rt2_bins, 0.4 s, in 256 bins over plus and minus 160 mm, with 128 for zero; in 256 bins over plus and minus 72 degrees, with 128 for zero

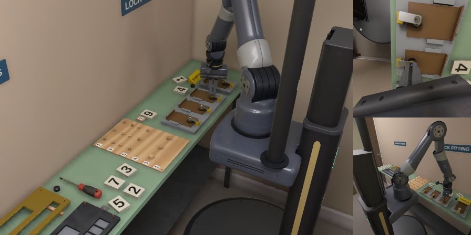R 326 -254 45, -1 1 -100, 93 36 0, 6. Base. Camera -260 1253 1008, 37 -74 -57, -89 -46 2

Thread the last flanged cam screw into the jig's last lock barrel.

0 128 128 125 128 128 128 255 128 128 128
